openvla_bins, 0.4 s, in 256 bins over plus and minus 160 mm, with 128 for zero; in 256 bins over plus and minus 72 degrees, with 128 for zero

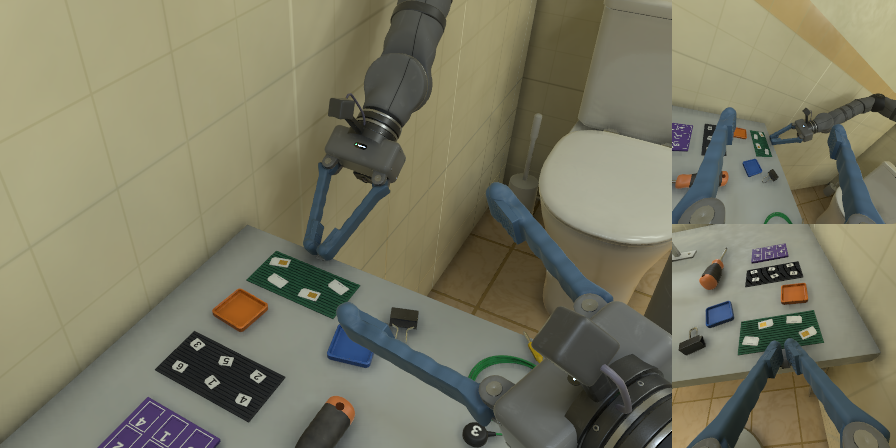R -21 29 836, -43 89 -18, -85 -33 40, 4. L 68 28 458, -52 -48 71, 78 -60 17, 124. Camera 568, -1 -78 -63

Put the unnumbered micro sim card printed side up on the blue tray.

129 130 129 128 128 128 14 128 128 128 128 128 128 255
